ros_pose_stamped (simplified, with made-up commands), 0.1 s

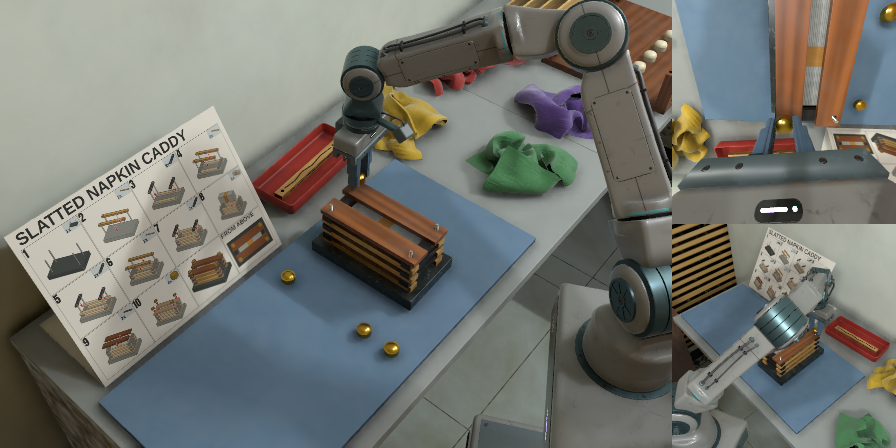R 556 -225 149, 2 1 -100, 33 94 2, 24. Base. Camera 350 760 1091, 17 -66 -73, -97 -24 0
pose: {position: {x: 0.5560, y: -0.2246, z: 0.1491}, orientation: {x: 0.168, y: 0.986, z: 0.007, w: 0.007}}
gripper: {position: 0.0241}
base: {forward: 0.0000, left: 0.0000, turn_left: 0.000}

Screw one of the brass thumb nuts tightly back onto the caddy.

pose: {position: {x: 0.5561, y: -0.2246, z: 0.1457}, orientation: {x: 0.254, y: 0.967, z: 0.005, w: 0.003}}
gripper: {position: 0.0000}
base: {forward: 0.0000, left: -0.0001, turn_left: 0.000}
